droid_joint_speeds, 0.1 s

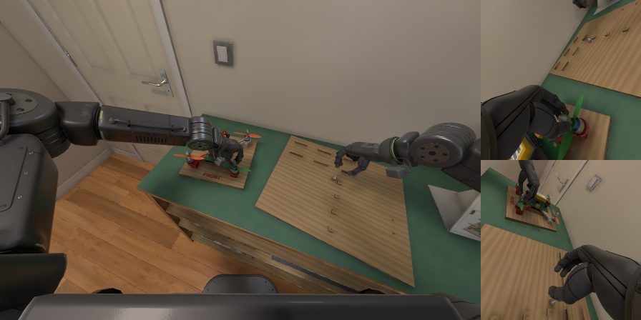R joints 114 92 -115 126 86 -53 5, 426 -319 172, 0 1 -100, 87 50 0, 24, tips 13 21 104, 21 58 105, 5 58 105, -8 33 55, -18 33 50. L joints 101 33 -116 109 70 -35 37, 498 22 112, 0 0 -100, -63 78 0, 9, tips 13 -28 105, 20 -50 105, 6 -50 105, -8 -36 47, -18 -35 43. Torso joints 756. Base. Head 0 50. Camera 130 -1 562, 64 0 -77, 0 -100 0

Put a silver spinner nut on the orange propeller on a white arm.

[0.00, 0.00, 0.00, 0.00, 0.00, 0.00, 0.00, 0.70, 0.000, 0.000, 0.000, 0.000, 0.000, 0.000, 0.000, 0.000, 0.000, 0.000, 0.000, 0.000, 0.000, 0.000, 0.000, -0.05, -0.01, 0.00, -0.02, -0.06, 0.02, 0.02, 1.00, 0.000, 0.000, 0.000, 0.000, 0.000, 0.000, 0.000, 0.000, 0.000, 0.000, 0.000, 0.000, 0.000, 0.000, 0.000, 0.000, 0.000, 0.000, 0.00, 0.00, 0.00]
